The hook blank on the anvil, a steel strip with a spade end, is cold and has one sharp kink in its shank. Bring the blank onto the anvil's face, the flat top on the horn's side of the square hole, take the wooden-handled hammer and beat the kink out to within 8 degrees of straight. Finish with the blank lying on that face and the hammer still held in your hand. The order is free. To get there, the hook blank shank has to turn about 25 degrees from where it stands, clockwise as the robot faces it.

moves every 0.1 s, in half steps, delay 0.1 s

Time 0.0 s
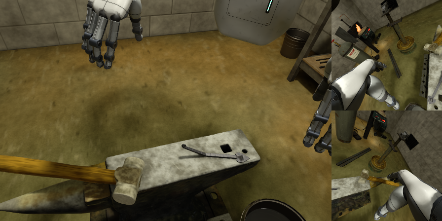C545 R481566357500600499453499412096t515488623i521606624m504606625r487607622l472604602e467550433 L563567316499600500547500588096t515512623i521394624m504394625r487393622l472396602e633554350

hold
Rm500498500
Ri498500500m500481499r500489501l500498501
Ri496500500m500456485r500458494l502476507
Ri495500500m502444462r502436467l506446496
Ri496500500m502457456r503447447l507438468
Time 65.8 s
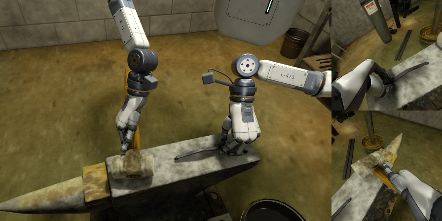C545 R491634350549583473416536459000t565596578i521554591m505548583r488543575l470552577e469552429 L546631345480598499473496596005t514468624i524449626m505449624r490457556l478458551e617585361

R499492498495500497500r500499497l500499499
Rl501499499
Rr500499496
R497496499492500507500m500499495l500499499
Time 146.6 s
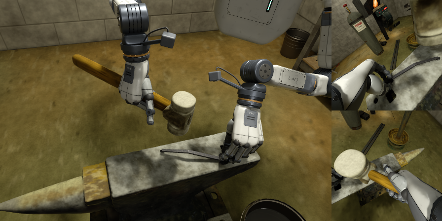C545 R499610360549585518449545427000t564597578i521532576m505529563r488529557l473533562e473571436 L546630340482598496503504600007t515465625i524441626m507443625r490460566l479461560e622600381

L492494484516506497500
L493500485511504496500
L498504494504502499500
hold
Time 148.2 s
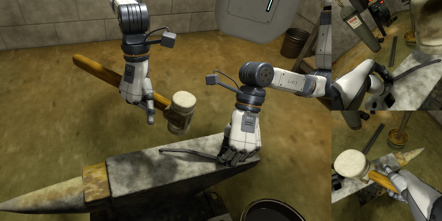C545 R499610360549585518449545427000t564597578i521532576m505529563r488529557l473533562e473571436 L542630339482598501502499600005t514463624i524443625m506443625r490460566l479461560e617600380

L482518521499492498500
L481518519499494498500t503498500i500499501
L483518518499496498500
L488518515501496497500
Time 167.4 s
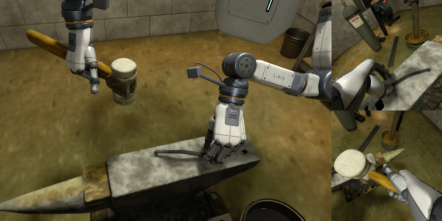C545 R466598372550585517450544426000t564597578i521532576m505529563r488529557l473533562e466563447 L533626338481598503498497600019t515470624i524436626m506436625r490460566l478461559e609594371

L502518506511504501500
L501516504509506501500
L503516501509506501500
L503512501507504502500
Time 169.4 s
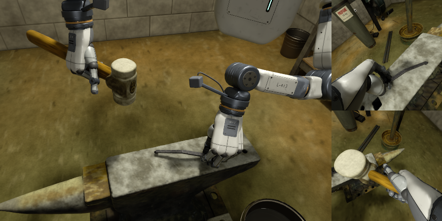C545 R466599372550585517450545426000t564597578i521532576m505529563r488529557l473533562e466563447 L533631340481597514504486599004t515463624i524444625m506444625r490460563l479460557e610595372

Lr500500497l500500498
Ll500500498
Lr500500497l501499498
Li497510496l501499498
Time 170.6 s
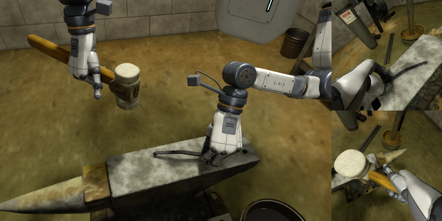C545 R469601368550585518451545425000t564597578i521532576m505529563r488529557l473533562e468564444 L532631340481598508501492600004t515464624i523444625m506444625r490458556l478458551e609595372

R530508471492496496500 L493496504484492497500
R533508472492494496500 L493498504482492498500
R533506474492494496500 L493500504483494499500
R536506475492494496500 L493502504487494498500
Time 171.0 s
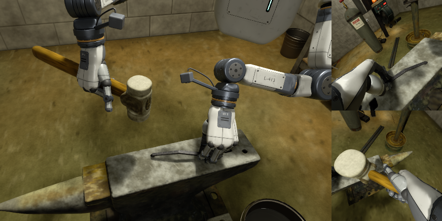C545 R476605362549585520454544423000t564597578i521532576m505529563r488529557l473533562e470567438 L530631340483598494496505600004t515464624i523444625m506444625r490458556l478458551e606596374

R538504475492496496500 L493502504487494498500
R537504479492496496500 L495502504489496499500
R536500482492496496500 L497502503494498500500
R529498486494496496500
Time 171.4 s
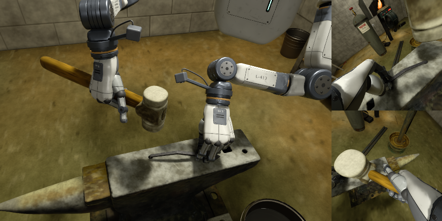C545 R484608358548585521457544421000t564597578i521532576m505529563r488529557l473533562e472569434 L529631340484598486493512599004t515464624i523444625m506444625r490458556l478458551e604597376

R518496490
R509494495 L501500502
hold
hold
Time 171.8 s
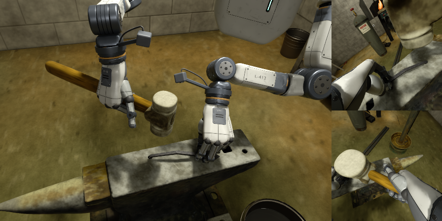C545 R487609356548585522457544421000t564597578i521532576m505529563r488529557l473533562e473569433 L529631340484598486493513599004t515464624i523444625m506444625r490458556l478458551e604597376

hold
hold
R514448474481500468500
R531408447466500444500
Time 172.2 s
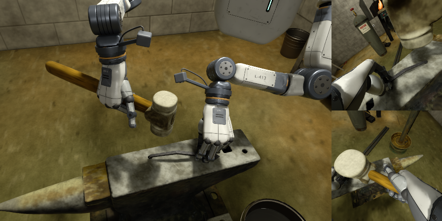C545 R488606355554582520461545420000t564597578i521532577m505530564r489529557l473533562e474570432 L529631340484598486493513599004t515464624i523444625m506444625r490458556l478458551e604597376

R538384432459500434500
R533396442464500436500
R519406456470500449500
R506442481482500472500
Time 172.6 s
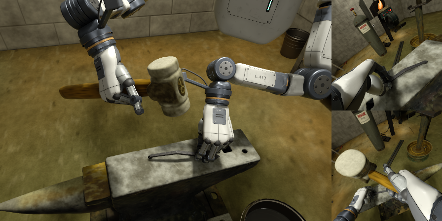C545 R496585341583556503478538410000t564597578i521532577m505530563r489529557l473533562e477569425 L529631340484598486493513599004t515464624i523444625m506444625r490458556l478458551e604597376

R505582526508500525500
R511732564536500574500
R525806580551500595500e522564528
R535774566543500589500e549562488
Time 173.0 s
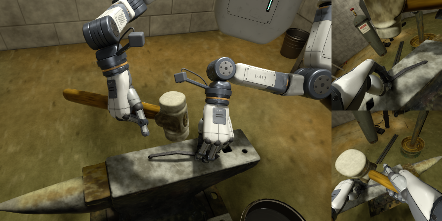C545 R497625352554582520461545420000t564597578i521533577m505530563r489529557l473533562e479578431 L529631340484598486493512599004t515464624i523444625m506444625r490458556l478458551e604597376

R514582523508498531500e516520492
R497492499494500496500
R494496494
hold
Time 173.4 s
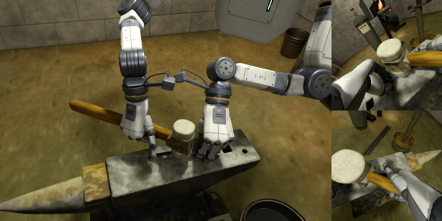C545 R499632351546587517456540420000t564597578i521529573m504528562r488529556l473534562e481580431 L529631340484598486493513599004t515464624i523445625m506445624r490458556l478458551e604597376

hold
L500500500
hold
R498482501
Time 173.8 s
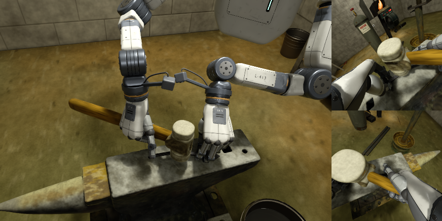C545 R498632351546587518456540420000t564597578i521529573m504528562r488529556l473534562e481580430 L529631340484598486493513599004t515464624i523445625m506445624r490458556l478458551e604597376

R500448500
R484416501501502496500
R462394506497500486500
R447398512495498485500
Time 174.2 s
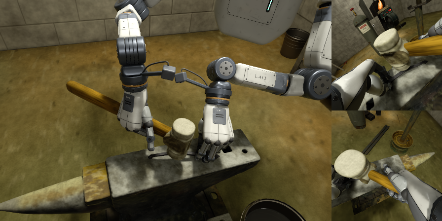C545 R495618352547586521456543421000t564597578i521532576m505529563r489529557l473533562e477575430 L529631340484598486493512599004t515464624i523445625m506445624r490458556l478458551e604597376

R444424515
R460454512494500494500
R481476506
hold
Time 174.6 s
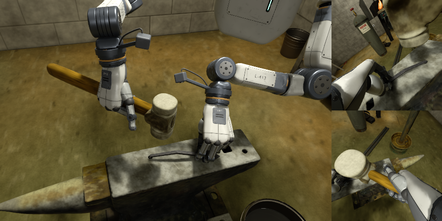C545 R487609355549585520457544421000t564597578i521532576m505529563r489529557l473533562e474570432 L529631340484598486493513599004t515464624i523445625m506445624r490458556l478458551e604597376

hold
R501470497
R502374493
R504266486494500496500
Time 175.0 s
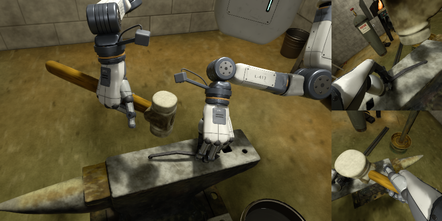C545 R487600355549584522457545422000t564597578i521533577m505530564r489529557l473533562e473567430 L529631340484598486493512599004t515464624i523445625m506445624r490458556l478458551e604597376

R504282488
R504394499e497446478
hold
hold
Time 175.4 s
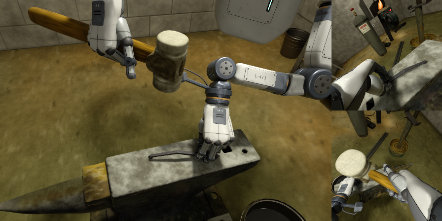C545 R488573354549585521457544421000t564597578i521533577m505530564r489529557l473533562e473554423 L529631340484598486493513599004t515464624i523445625m506445624r490458556l478458551e604597376

hold
hold
hold
Lt501481493i498511496m500508497r500498500
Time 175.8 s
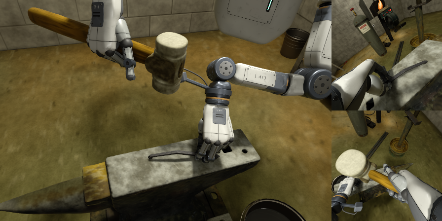C545 R488573354549584521457545421000t564597578i521533577m505530564r489529557l473533562e473553423 L529631340484598486493513599004t515464624i523445625m506445624r490458556l478458551e604597376

hold
hold
hold
R513522483480500473500
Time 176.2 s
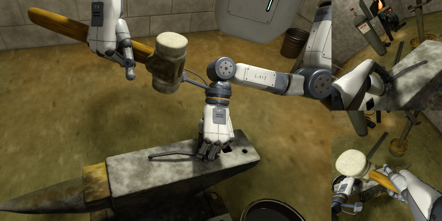C545 R488573354549584521457545421000t564597578i521533577m505530564r489529557l473533562e473553423 L529631340484598486493513599004t515464624i524445625m506445625r490457556l478458551e604597376

R527556468468500448500
R530572464463500441500
R530560463463502441500
R514508472469502453500
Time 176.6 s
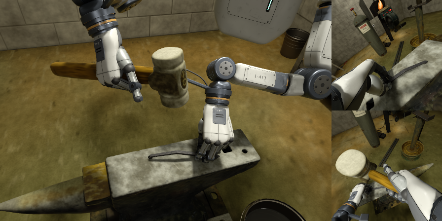C545 R496587345577563506474540412000t564597578i521533577m505530564r489529557l473533562e476569428 L529631340484598486493513599004t515464624i524445625m506445625r490457556l478458551e604597376

R498480488481502475500
R499582528506500525500
R510732568536498574500
R526806588551498595500
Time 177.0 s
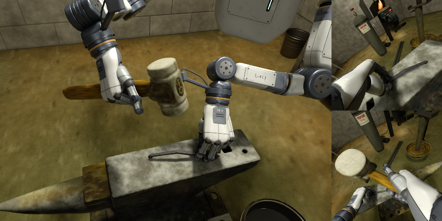C545 R496610351566574512467543416000t564597578i521533577m505530564r489529557l473533562e477576433 L529631340484598486493513599004t514464624i524445625m506445625r490457556l478458551e604597376

R532774576543498591500e550562492
R515596527512498536500e519520487
R496492495494500496500
hold
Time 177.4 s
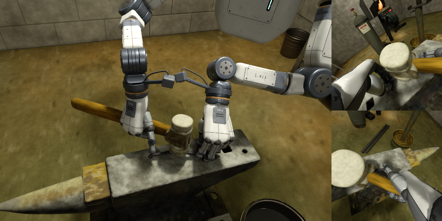C545 R498633355546587517456539419000t566596577i521528573m504527562r487528556l473534563e481582435 L529631340484598486493513599004t514464624i524445625m506445625r490457556l478458551e604597376

hold
R497502503
Lt503480493
hold
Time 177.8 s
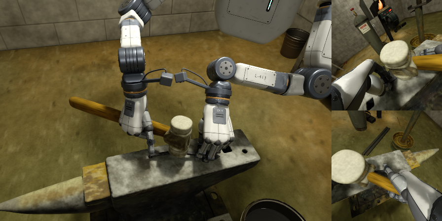C545 R498633355546587517456539419000t565597578i521529573m504527562r487528556l473534562e480582435 L529631340484598486493513599004t514464624i524445625m506445625r490457556l478458551e604597376

R499480503
R498446501
R482414498503502497500
R465392495500502487500
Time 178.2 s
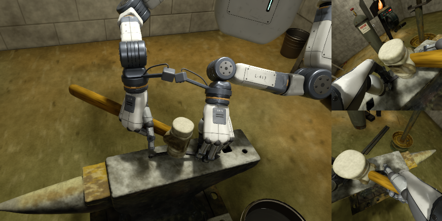C545 R496625355545587520455541421000t564597578i521532576m505529563r489529557l473533562e479579433 L529631340484598486493513599004t514464624i524445625m506445625r490457556l478458551e604597376

R453396497497500486500
R449422500
R465454501
hold
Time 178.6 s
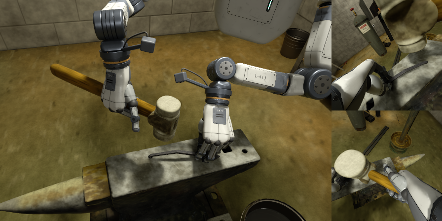C545 R487609355549585521456544422000t564597578i521532576m505529563r489529557l473533562e475572432 L529631340484598486493513599004t514464624i524445625m506445625r490457556l478458551e604597376

hold
hold
R499490498
R501460491489500487500
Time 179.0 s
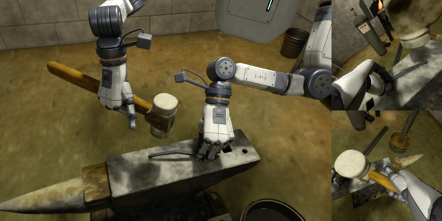C545 R487609355548585521456544422000t564597578i521532576m505529563r489529557l473533562e475572431 L529631340484598486493513599004t514464624i524445625m506445625r490457556l478458551e604597376

R506374475478500467500
R511290456466500448500
R512252449461500439500
R509276457463500441500
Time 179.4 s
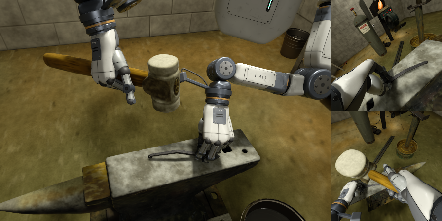C545 R490573347571570508469542415000t564597578i521533577m505530564r489529557l473533562e474561424 L529631340484598486493513599004t514464624i524445625m506445625r490457556l478458551e604597376

R501340470469500453500
R494436494484500478500
R497574528510500522500e487528530
R507684557529498560500e481560561
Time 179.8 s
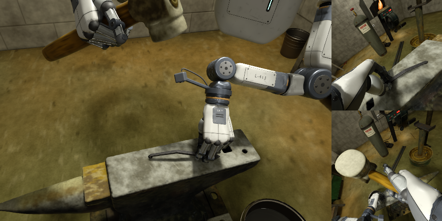C545 R490561346579562503473539412000t564597578i521532576m505530563r489529557l473533562e474558422 L529631340484598486493513599004t514464624i524445625m506445625r490457556l478458551e604597376

R516748573540498580500
R526772578545496590500 Lt504480493i497511495m500508496
R519672551528496558500
R495436485485500482500
